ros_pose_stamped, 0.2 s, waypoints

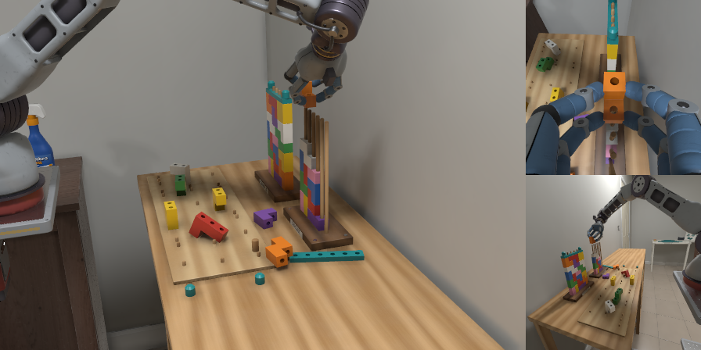R 895 -130 1136, 4 74 -67, 100 1 6, 18, tips 19 -15 147, 18 19 146, -18 17 146, -18 -17 146. Camera 499 -1220 1386, 24 91 -35, 96 -27 -4
pose: {position: {x: 0.8945, y: -0.1297, z: 1.1360}, orientation: {x: -0.635, y: -0.657, z: -0.305, w: 0.268}}
gripper: {position: 0.0177}
thumb: {thumb_x: 0.0185, thumb_y: -0.0152, thumb_z: 0.1466}
index: {index_x: 0.0184, index_y: 0.0185, index_z: 0.1461}
middle: {middle_x: -0.0184, middle_y: 0.0166, middle_z: 0.1460}
ring: {ring_x: -0.0184, ring_y: -0.0173, ring_z: 0.1461}

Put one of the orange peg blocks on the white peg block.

pose: {position: {x: 0.8945, y: -0.1300, z: 1.1323}, orientation: {x: -0.633, y: -0.656, z: -0.311, w: 0.269}}
gripper: {position: 0.0029}
thumb: {thumb_x: 0.0185, thumb_y: -0.0040, thumb_z: 0.1419}
index: {index_x: 0.0184, index_y: 0.0026, index_z: 0.1398}
middle: {middle_x: -0.0184, middle_y: 0.0008, middle_z: 0.1398}
ring: {ring_x: -0.0184, ring_y: -0.0032, ring_z: 0.1406}
